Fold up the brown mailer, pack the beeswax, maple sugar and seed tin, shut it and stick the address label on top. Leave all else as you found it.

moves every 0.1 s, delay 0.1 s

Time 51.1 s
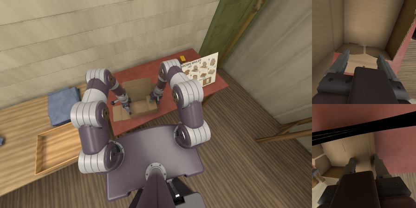C562 R493710366479598501595520524052e513589342 L437707353500600501524501403080e439586326

R499512505515501490500
R499514504517501495500
R501512502515501498500
R502507500
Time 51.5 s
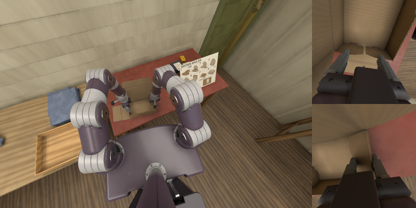C562 R493714367489597520597506524047e509592335 L437707352500600501524501403080e440585325

R501502500502500499500
hold
R500501500
Re499500503
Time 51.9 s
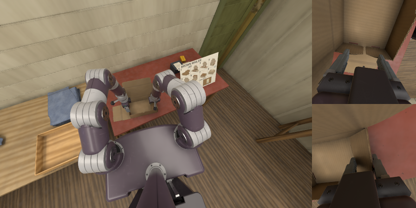C562 R494715367490597524597504524046e510595330 L437707352500600501524501403080e439585325

Re500501501
R501504501504501502496e500504499
R502511502513501505500
R499515501519501507496
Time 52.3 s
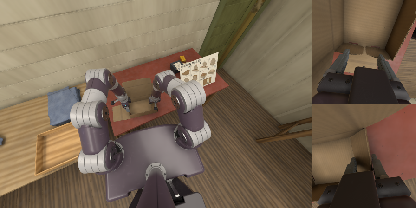C562 R495716368490596527597503524043e510595331 L437707352500600501524501403080e440585325

R497511500519500504500e498522483 Le499506503
R503507501515500498496e496517485 Le499505504
R503503500508500497500
R504503500502501498490
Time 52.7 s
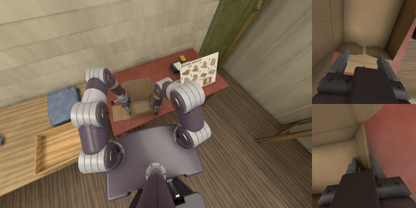C562 R494719369487586549597501525037e510602325 L437706352500600501524501403080e440585326

R506503500501501499490
R507503500501500500490
R508502501501500500490
R507502500501500500490
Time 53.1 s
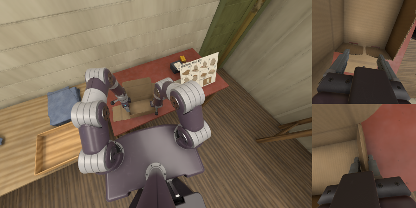C562 R496719369487586549597500524023e511602326 L437706352500600501524501403080e440585326

R505502500501500500490
R504501500501500500490
R503501499501500499492
R502501499501500499492
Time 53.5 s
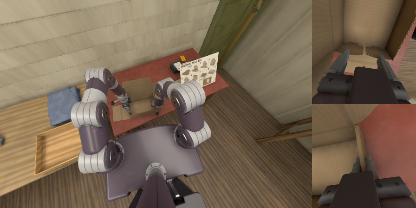C562 R497719369487586550597501524015e512602326 L437706352500600501524501403080e440585326

R502501499500500499493
R502501499500500500493
hold
hold
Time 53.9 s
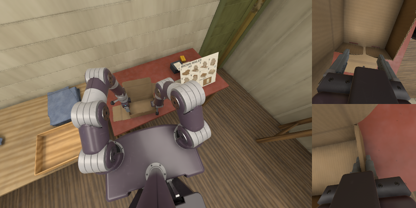C562 R497719369487586550597500524013e511603326 L437706352500600501524501403080e440585326

hold
hold
hold
R501501499
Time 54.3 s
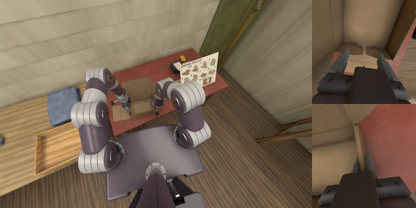C562 R497719369487586550597500524013e512603326 L437706352500600501524501403080e440585326

hold
hold
hold
hold
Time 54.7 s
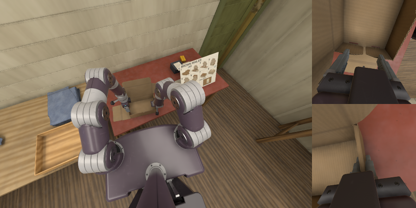C562 R497719369487586550597500524013e511603326 L437706352500600501524501403080e440585326

R500503499500500500506
R499505498
R499508498
R499511498500500500506
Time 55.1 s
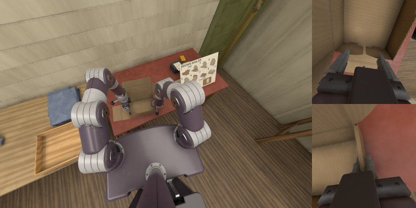C562 R497720370487586550597501524013e511603326 L437707352500600501524501403080e439585326

R499514498
R500516499500500499506
R499517499501499500500
R499517500
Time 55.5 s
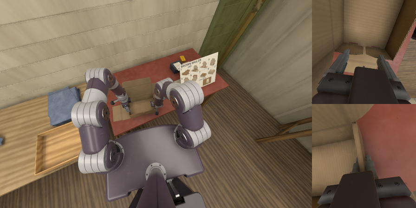C562 R497721370489587548597500524014e511604327 L437707353500600501524501403080e439585327

R499515500
R499501502500500500500 L499501501500500500500
hold
hold
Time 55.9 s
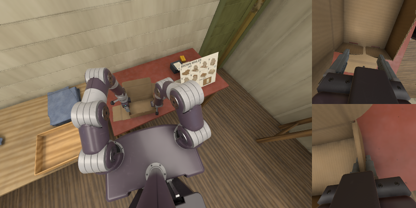C563 R497721369488588546597500524014e511603326 L437706352500600501524501403080e439585325

R500501500
hold
R500503500503500500512 L500501500
R501506499506500498500
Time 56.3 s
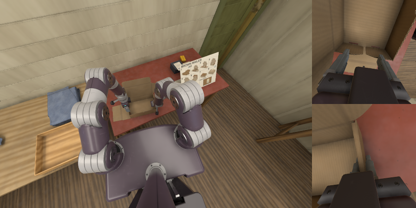C563 R497721369488588546597500524016e511603326 L437706352500600501524501403080e440585325

R503508498507500495500
R504509498507500491500
R504510497506501490500
R503511496505501493500
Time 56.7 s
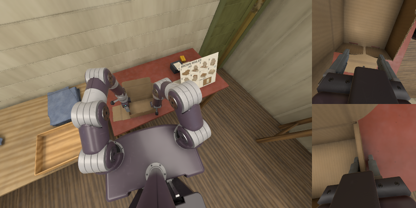C562 R497721370494586551596491525026e508604327 L437706352500600501524501403080e439585326

hold
R501508496
R501507496
hold
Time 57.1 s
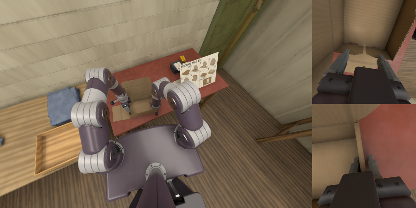C562 R498721370497586551596488526026e507604327 L437706352500600501524501403080e439585326

hold
L493490498
R501508496504502499500 L485480495500498500460
L477481493500487500460
L471490491500474500460
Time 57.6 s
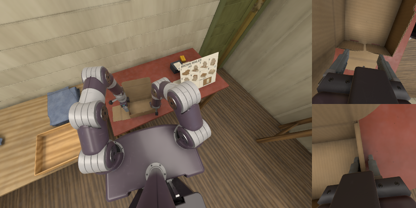C563 R498721369497586551596488526026e506604326 L433701351500600501527501404057e435579323

L468497490499465500460
L467500490499460500461
L467502490500459500500
L468504490500459500500
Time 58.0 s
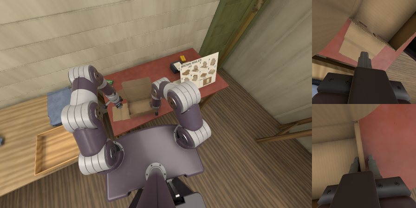C563 R498721369497586551596488525026e507604326 L422700348500600500566500425000e428579321

L469507491500459500500
L470511491499459501500
L473517492499459501500
L476521493500461500500
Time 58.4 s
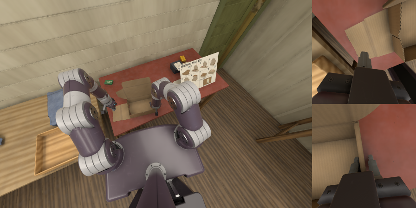C563 R498721369497586551596488526026e507604326 L407704344500600500599500484000e416584319

L479525493500469500500
L481527494500479501500
L483528495500490501500
L485527496
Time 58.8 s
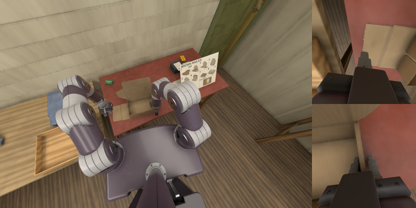C563 R498721369497586551596488526026e507604326 L399714341501600500597499522000e411592319

L491521497
L497515499
L500510500
L501508499
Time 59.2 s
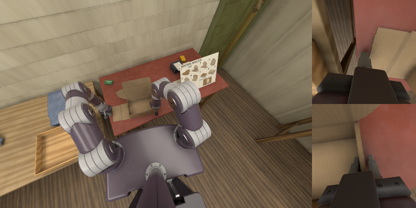C563 R498721369497586551596488526026e507604326 L395723340501600499597499525000e407601318

hold
L500503500
hold
hold
L500502500
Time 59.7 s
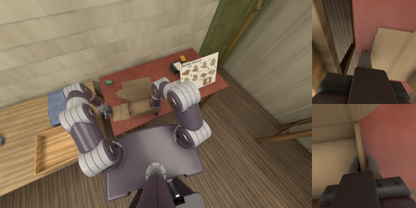C562 R498721370498586551596488525026e506604327 L394724341500600500597500525000e407602319

L501500500
L502500502
L504501503
L507501503
L508501502
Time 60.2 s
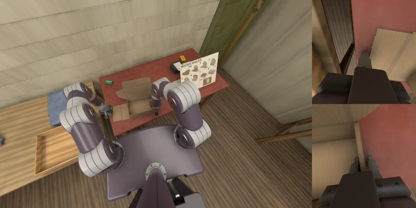C562 R498721370498586551596488525026e507604327 L395724341500600500597500525000e408602319

R501508498 L507501501
hold
L504499500
L504496500
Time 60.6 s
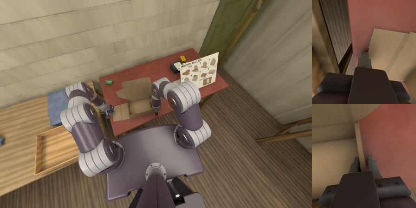C562 R498721370497586551596488526026e507604327 L397724342500600500597500525000e410602320

L506489501
L508482501
L512478501
L516475502
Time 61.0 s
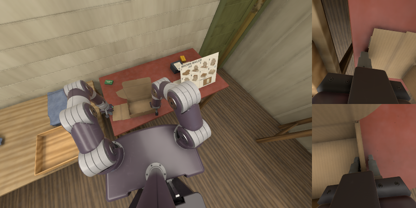C562 R498721370497586551596488526026e508604327 L398720342499600500597501525000e411598320

L521476503
L527478505
L532483506
L531488506
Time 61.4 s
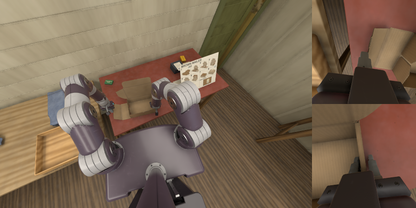C562 R498721370497586551596488526026e507604327 L404710344499600500597501525000e416588320

L513490502501501496500
L491493496502501492500
L471503491504500483500
L463516490506500475500
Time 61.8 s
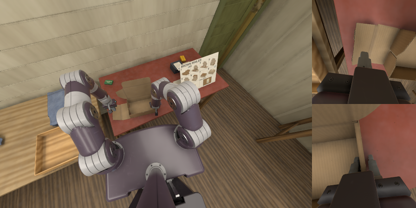C562 R498721369498586551596487525026e506604326 L408705345504600501597496524000e417584319

L470531493508500471500
L483540496509500470500
L493531498506500479500
L498513498
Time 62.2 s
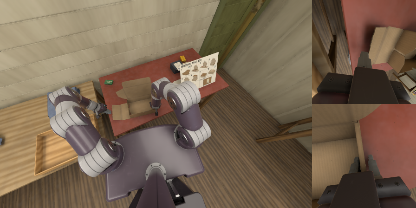C562 R498721369498586551596487525026e507604327 L397716342542590510587457522000e395605310

hold
hold
L501500500501500500500
hold
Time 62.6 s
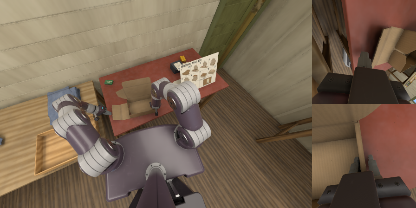C562 R498721370498586551596487525026e507604327 L396720341549587512584450521000e393611308

L504502501
L514506504
L523502506
L526481506
